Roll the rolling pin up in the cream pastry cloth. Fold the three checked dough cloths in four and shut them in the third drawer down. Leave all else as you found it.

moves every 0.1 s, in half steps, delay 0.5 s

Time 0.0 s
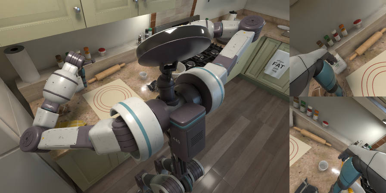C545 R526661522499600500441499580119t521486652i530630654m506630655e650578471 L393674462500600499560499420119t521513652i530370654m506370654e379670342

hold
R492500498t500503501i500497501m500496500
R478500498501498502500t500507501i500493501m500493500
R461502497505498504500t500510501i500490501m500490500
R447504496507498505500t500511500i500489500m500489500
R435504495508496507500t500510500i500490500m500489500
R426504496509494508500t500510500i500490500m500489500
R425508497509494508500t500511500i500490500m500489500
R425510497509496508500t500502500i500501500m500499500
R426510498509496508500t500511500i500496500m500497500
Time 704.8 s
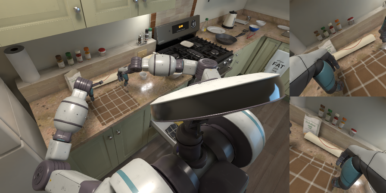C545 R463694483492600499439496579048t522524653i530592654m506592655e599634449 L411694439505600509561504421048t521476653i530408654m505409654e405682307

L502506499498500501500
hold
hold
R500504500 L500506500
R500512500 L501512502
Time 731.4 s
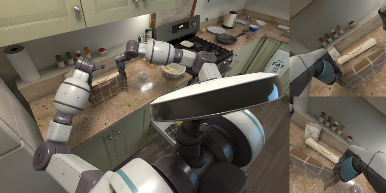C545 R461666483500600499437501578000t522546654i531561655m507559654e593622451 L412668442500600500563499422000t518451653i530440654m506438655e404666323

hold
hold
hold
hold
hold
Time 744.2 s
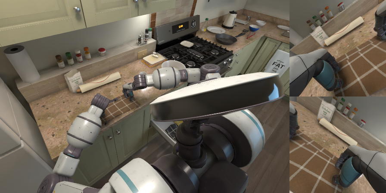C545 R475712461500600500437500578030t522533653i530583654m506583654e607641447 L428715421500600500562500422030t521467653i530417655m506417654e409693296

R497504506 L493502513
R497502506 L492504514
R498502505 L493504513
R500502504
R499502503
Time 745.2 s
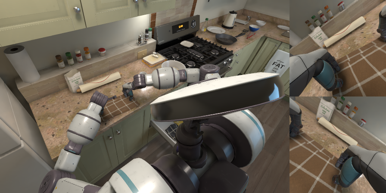C545 R474713464500600499437501578030t522533653i530583654m506583654e606642447 L426715426500600500562500422030t521468653i530418654m506417654e410692300

R505470497500506500500 L500468496501504502500t500505500i500495500m500495500
R506468494500506500500 L503466494500506500500
R507470492500506500500 L504468491500506500500i500501500
R509474488 L508476486
R513478483 L511480482
R521482477 L517482477
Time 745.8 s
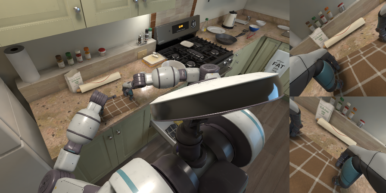C545 R474710463500600500439500579042t521527653i530589654m506589654e606641447 L426712426499600500561500421044t521474653i530409655m506410655e409691300

R527484471500500500500e523486496 L521484472
R531488469 L522488469
R528490468 L521490468e492498482
R526496469 L519496469
R525500472 L518502471
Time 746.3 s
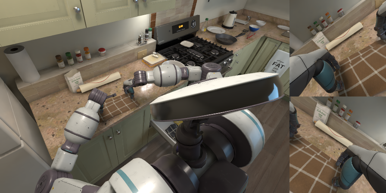C545 R477703460500600500442500581044t521526653i530590654m506590654e609638447 L427705423499600500559501419045t521475653i530409655m506409654e407690298

R524512473 L519514473499500498500
R523524476 L518522476
R516530484 L512528484
R506530494 L505530493
R501532497e496506500 L501534497
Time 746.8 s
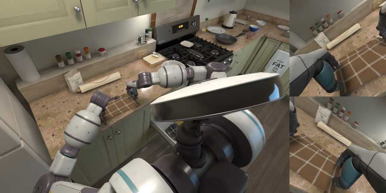C545 R484700452500600501442499581044t521526653i530590654m506590654e616637445 L433703415499600501559501419045t521475653i530409655m506409654e406690294

R499534498 L500534500
R498526501 L498526501
R500520500 L500518500
L500510500
hold
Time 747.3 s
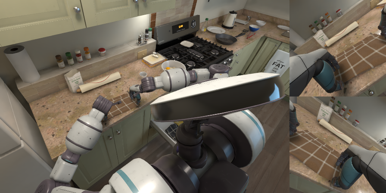C545 R488707448500600500442500581044t521526653i530590654m506590654e618640444 L436709410500600500559500419045t521475653i530409655m506409654e408694289

R500500500 L500500500
hold
L500502500
R500502500 L500504500
R500506500 L500506500
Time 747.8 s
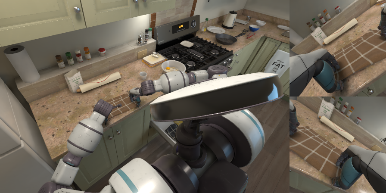C545 R488712448500600500442500581044t521526653i530590654m506590654e618641444 L436714410500600500559500419045t521475653i530409655m506409654e409696288

R500508500 L500506500
R500508500 L500506500
R500508500 L500506500
R500508500 L500506500
R500508500 L500506500
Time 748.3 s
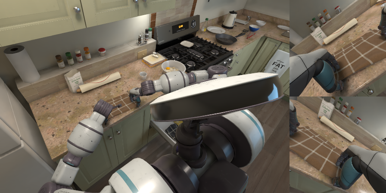C545 R488712448500600500442500581044t521526653i530590654m506590654e618641444 L436715410500600500559500419045t521475653i530409655m506409654e409696288

R500508500
hold
R500508500m500501501 Lm500501500
Lt501500500i499501500
hold
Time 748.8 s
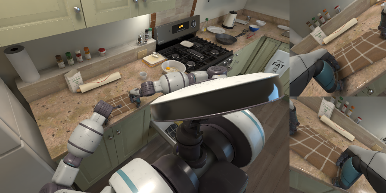C545 R488714448500600501442500581044t521526653i530590654m506590654e618642444 L436715410500600500559501419045t521475653i530409655m506409654e409696287

Ri500501501
Rt500502500i500500501m500500501 Lt501499500i500501500m500501500
Rt500505500i500496500m500496500 Lt500495500i500504500m500505500
R501508502t500505500i500494500 Li500505500
Rt500505500i500494500m500495500 Lm500505500
Rt500504500i500495500m500496500 Lt500495500i501505500m500505500
Rt500504500i500494500m500496501 Lt500495500i501505500
R502506499t500504500i500494500m500496500 Lt500495500m500505500
Rt500504500i500494500m500496500 Lt500494500i500505500m500505500
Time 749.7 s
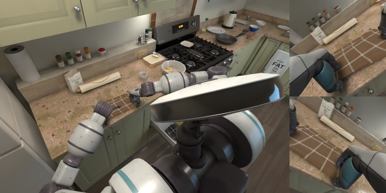C545 R488714448499600501442499581040t521528653i530589655m506588654e618642444 L436715410500600500559500419041t521473653i529411654m506412654e409696287

R500508500t500504500i500494500m500495500 Lt500494499i500505500
Rt500504500i500494500m500496500 Lt500493499m500505500
Rt500504500i500494500m500496500 Lt500493499i500505500m500505500
Rt500505500i500493500m500496500 Li500505500m500505500
Rt500505500i500493500m500496501 Lt500497500i500505500m500505500
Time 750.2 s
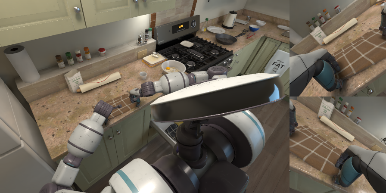C545 R488714448499600501442499581027t522534653i530581655m506582654e618642444 L436715410500600500559500419031t521470654i530418654m506419654e409696287

Rt499505499i500493499m500496500 Lt500496500i500505500m500505500
Rt499505500i500492499m500495500 Li500505500m500505500
Rt499505500i500493499m500495500 Lt500496500i500505500m500505500
Rt500504500i500494500m500495500 L500508500t500495500i500505500m500505500
Rt500506500i500494499m500495500 Lt500494500i500506500m500505500
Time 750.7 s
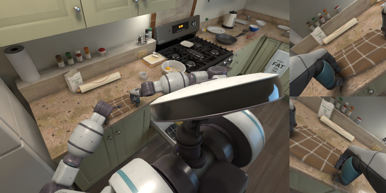C545 R488714448499600501442499581015t522539653i530574655m506576654e618642444 L436715410500600501559501419017t521462653i530424655m506426654e409696287

Rt500507499i500499499m500495500 Lt500493500i500506500m500506500
Rt500503499m500495500 L500508500t500497499i500506499m500503499
Rm500495500 Lt500492498i500505499m500502499
Rt501510497i500494498m500499499 L498506501t502478493i499512495m501506497
Rt502525492i499487495m500496497 Lt503466487i498519491m501510495
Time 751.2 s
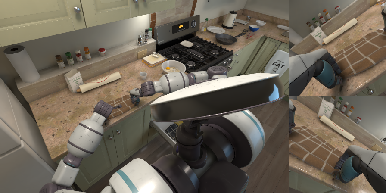C545 R488714448500600501442499581002t521544654i530565655m506568654e618642444 L436715410500600501559501419007t522460654i530432655m506432655e409696287

Rt504537486i499479491m501492495 Lt504462484i498522489m501512494
R500506500t505541482i498476488m501490494
L501506502i493519490
R501508502m500491495 Lt505464484i496522489
L498508501
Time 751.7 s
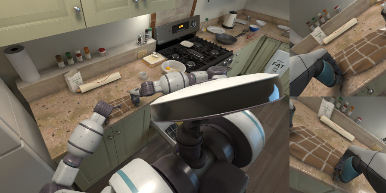C545 R488714448500600501442499581000t521542654i530561654m506564654e618642444 L436715410500600500559500419000t522456654i530437655m506436654e409696287

Rt505539483
hold
hold
R500510500i497476488
hold
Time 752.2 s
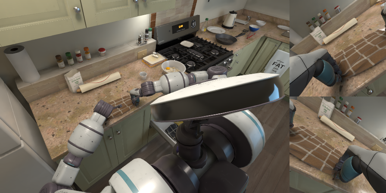C545 R488714448500600500442500581000t521545654i531561655m506563653e618642444 L436715410500600500559500419000t520454653i530437654m505439653e409696288

R501508502 L497506499
R501508502
L497508499
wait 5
L498506501
hold
L498508501
hold
hold
R501502502 L497502499
R501496502 L497494499
R499486503 L498484501
R499474503 L498474501
R498466501 L499466498i499523489
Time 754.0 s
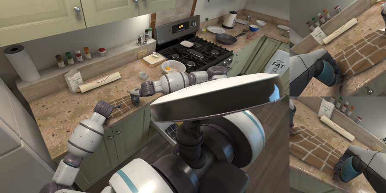C545 R488714448500600500442500581000t521546654i530562655m505562653e618642444 L436715410500600500559500419000t520454653i530437654m505439653e409696288

R500464500 L501464497
R498464501 L500464500
R498464504 L500464500m501510495
R499468503e498480504 L500466500
R498470501 L500470500e491482512
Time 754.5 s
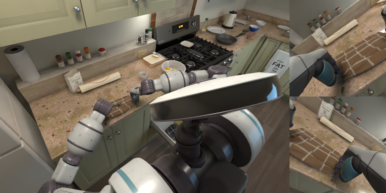C545 R488709448500600500442500581000t520546654i530562655m505562653e618641444 L436710410500600500559500419000t520454653i530437654m505438653e408695289

R498476501 L500476500498502501500
R498482501 L500482500
R500492500499500498500 L500494500
hold
hold
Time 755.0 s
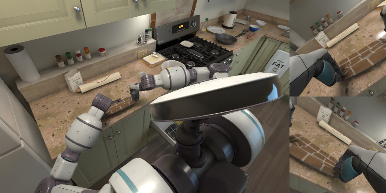C545 R487700449500600500442500581000t520546654i530562655m505562653e618636445 L436701410500600500559500419000t519454653i530437654m504439653e407692293

hold
R502492499 L501492497
R502482499 L502482496
R502470499 L502470496
R503462498 L502462496
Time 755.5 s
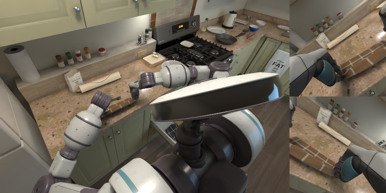C545 R487697449501600500442500581000t520546654i530562655m505562653e618635445 L436698411499600500558500419000t519454653i530437654m504439653e406690294

R503454498 L504454495
R503450498 L506450494
R504448495 L505448493
R504446495e501474502 L503446494
R504446495e501472502 L505448493e489472520
R504446495 L505446493e477454516
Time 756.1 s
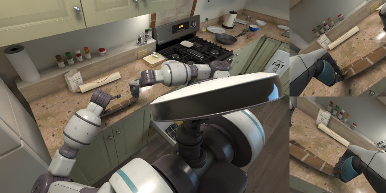C545 R488690448500600500442500581000t520546654i530562655m505562653e619632445 L436692410499600500558500419000t519454653i530437654m504439653e405687297

R504448495 L505446493e469440511
R506448494 L503446494e465434508
R504450495 L505452493e466434505
R506458494 L503456494e469436502
R504466495 L502466496e477448499
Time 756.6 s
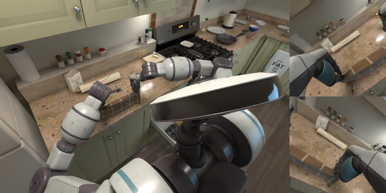C545 R488676447500600500442500581000t520546654i530562655m505562653e619627445 L438678408500600500558500419000t519454653i530437654m504439653e402680302

R502476496 L502474496e484462500
R502488499 Le490480499
L500496500
hold
hold
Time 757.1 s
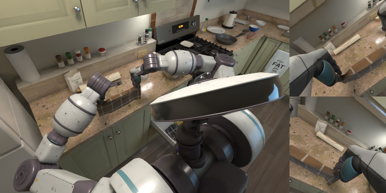C545 R490664445501600500442500581000t520546654i530562655m505562653e619622446 L439665406499600500558501419000t519454653i530437655m504439653e394664303

hold
R498508501 L498506501e496496493
R496516505 L496514505e490488487
R493524511 L492524509e487482482
R490530515 L487530514e491492484
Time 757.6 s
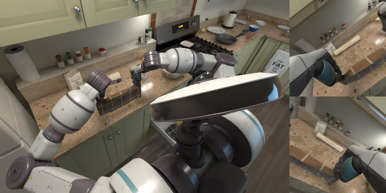C545 R490662445501600500442500581000t520546654i530562655m505562653e619621446 L439663406499600500558500419000t519454653i530437655m504439653e393661304

R488532519 L485532518e499506489
R484534521 L484536521e503514494
R482530524 L483532526e502512496
R481530527 L479530528
R479530528 L477528529
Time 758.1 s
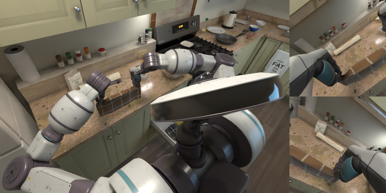C545 R489665447501600500442501581000t520546654i530562655m505562653e618623446 L438666407499600500558500419000t519454653i530437655m504439653e391658301

R478528531 L477526529
R477526532 L478528531
R477526532 L478528531
R478526531 L477528532
R480526530 L476528530
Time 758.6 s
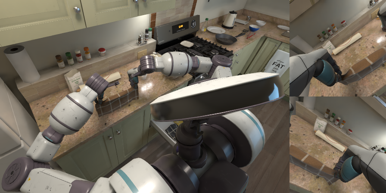C545 R484673453501600500442501581000t520546654i530562655m505562653e615627447 L433675414500600499558499419000t519454653i530437655m504439653e392661301

R477524529e481506504 L478526531
R478526531e481506504 L477526529
R477526532e481508504 L477524532
R478526531 L477526532e512518509
R477524532 L477526532e513520511
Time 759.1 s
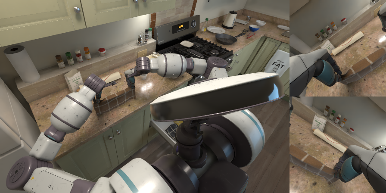C545 R478680461501600500442501581000t520546654i530562655m505562653e610630448 L428682421500600499558499419000t519454653i530437655m504439653e394664303

R478526531 L477528529
R479528528 L477528529
R479526528 L477526529
R480528530 L478528531
R480530530 L479530528
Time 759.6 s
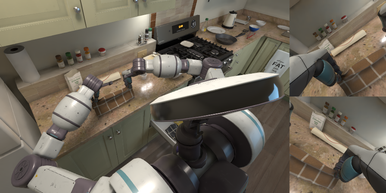C545 R472687469501600500442501581000t520546654i530562655m505562653e604632449 L422688429500600499558499419000t519454653i530437655m504439653e397667306

R481532527 L481532527
R480532525 L480532525
R480532525e482508501 L481532527
R481530527 L481532527
R483532526 L481534527
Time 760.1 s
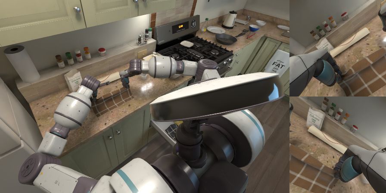C545 R467694476501600500442501581000t520546654i530562655m505562653e598636449 L416695437500600499558499419000t519454653i530437655m504439653e399669309

R482532524 L480534525
R483530523 L482530524
R485524522 L484526521e505502509
R489520518 L488522516e504500507
R491514512 L493516511
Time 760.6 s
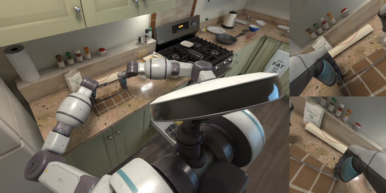C545 R462702483501600500442501581000t520546654i530562655m505562653e592639450 L411704444500600499558499419000t519454653i530437655m504439653e401671313

L497508506
hold
hold
hold
R504494495 L502492495
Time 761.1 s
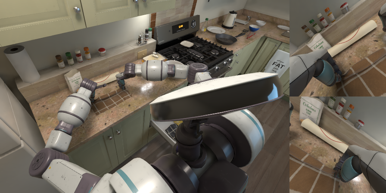C545 R458709488501600500442501581000t520546654i530562655m505562653e587642449 L407711449500600499558500419000t519454653i530437655m504439653e403672315

R508484491 L506482490
R513470483 L512470481
R517462477 L517464477
R521456472e524476502 L521456472
R523454471e529472502 L522454469
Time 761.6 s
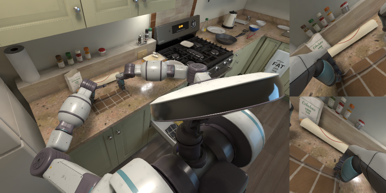C545 R457710489501600500442501581000t520546654i530562655m505562653e587642449 L406711450499600500558500419000t519454653i530437655m504439653e403672315

R523454468 L525454467
R524456466 L524456466499500498500
R527456466 L526456465
R528458464 L526458465e485482486
R529460463 L528458464
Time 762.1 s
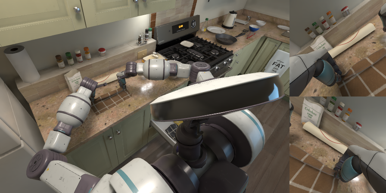C545 R461701483500600500442500581000t520546654i530562655m505562653e594637450 L410702444499600500558501419000t519454653i530437655m504439653e401670312

R528458464 L527458462
R529458463 L528460461
R530460460e528478496 L530462460
R532464459e528478496 L532464459
R532466459e528480496 L532466459
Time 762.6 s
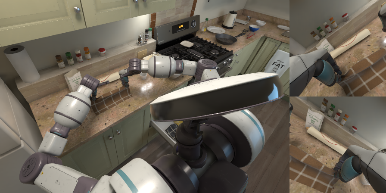C545 R468690474500600500442500581000t520546654i530562655m505562653e601633449 L417691435500600501558501419000t519454653i530437655m504439653e397667307

R531472457 L531474457
R531474457 L531474457
R533478456 L533478456
R534480455 L534482455
R536482454 L535484453e493492488
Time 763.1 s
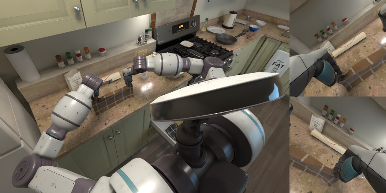C545 R476679464500600501442500581000t520546654i530562655m505562653e609629448 L425681425500600501558501419000t519454653i530437655m504439653e395665304

R536486454 L535484453
R533488456e526488492 L533488456
R530492460e521488493 L530492460
R523494468 L523494468
R517498477 L517498477
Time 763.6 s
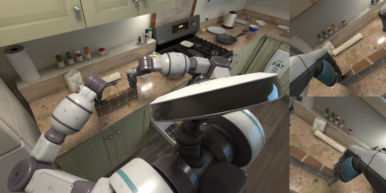C545 R485673452500600500442500581000t520546654i530562655m505562653e617627446 L434675413500600501558501419000t519454653i530437655m504439653e393665300

R509498488 L507500489
hold
hold
hold
hold
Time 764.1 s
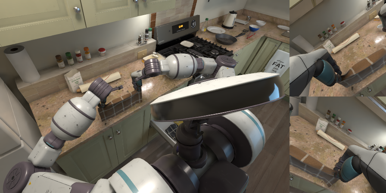C545 R492671442500600500442500581000t520546654i530562655m505562653e622625445 L441672403500600500558500419000t519454653i530437655m504439653e393665298

hold
hold
R499508503 L498506501
R498516504 L498516504
R495526507 L495526507
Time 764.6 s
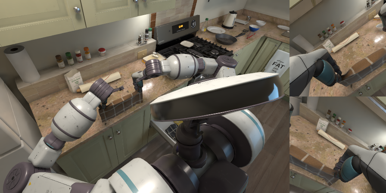C545 R493671441501600500442500581000t520546654i530562655m505562653e622625445 L442672402500600500558500419000t519454653i530437655m504439653e393665298

R493530511 L493530511
R490534515 L489532513
R487532517 L487534517
R483528523 L482532522
R479526528 L481528527
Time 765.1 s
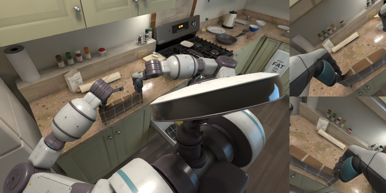C545 R493672441501600500442501581000t520546654i530562655m505562653e622626445 L442674402500600500558500419000t519454653i530437655m504439653e393665297

R478526531e484506504 L477524532
R477526532e482504505 L475524533
R477524532 L476524530
R477526529 L477526529e501502502
R478524531 L477524529
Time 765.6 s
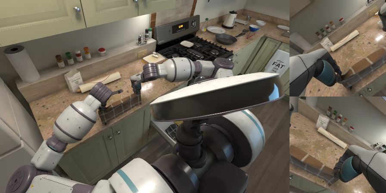C545 R489681446501600500442501581000t520546654i530562655m505562653e619630445 L438683407500600499558499419000t519454653i530437655m504439653e394669296

R480524530 L477524529
R479526528 L477526529
R479528528 L477526529
R480528530 L479528528
R479528528 L479528528
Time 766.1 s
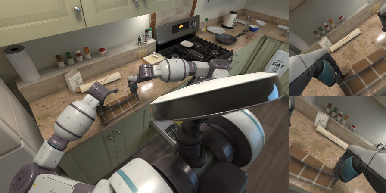C545 R483688454501600500442501581000t520546654i530562655m505562653e614632447 L432689415500600499558499419000t519454653i530437655m504439653e395670298

R481528527e481506504 L479528528
R483530526 L478528526
R481528527 L480530525
R480528525 L480530525
R483530526 L480530525e504502507
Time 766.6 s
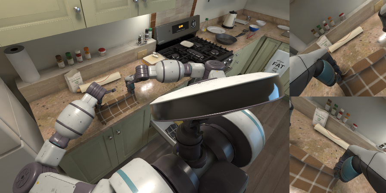C545 R478694461501600500442501581000t520546654i530562655m505562653e610635447 L427695422500600499558499419000t519454653i530437655m504439653e397672300

R483532526 L482530524
R483528523 L483528523
R486526520 L484528521
R490522515 L487520517
R492516509 L493514511
